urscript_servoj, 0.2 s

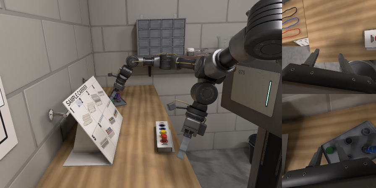R joints 90 65 -86 60 -61 -4 -88, 641 -659 65, 53 -8 -84, -15 -99 0, 44. L joints 123 6 -117 121 -69 -2 -17, 499 105 102, 39 12 -91, -53 -78 -33, 63. Torso joints 605. Camera 767 584 483, -25 -92 -31, -96 27 -3
servoj([1.5730, 1.1316, -1.5024, 1.0471, -1.0603, -0.0683, -1.5341]) # right
rq_move(153) # right
servoj([2.1410, 0.1063, -2.0354, 2.1074, -1.2115, -0.0382, -0.2903]) # left
rq_move(110) # left
set_torso([0.605])

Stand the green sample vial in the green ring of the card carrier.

servoj([1.5611, 1.1335, -1.5022, 1.0494, -1.0475, -0.0670, -1.5342]) # right
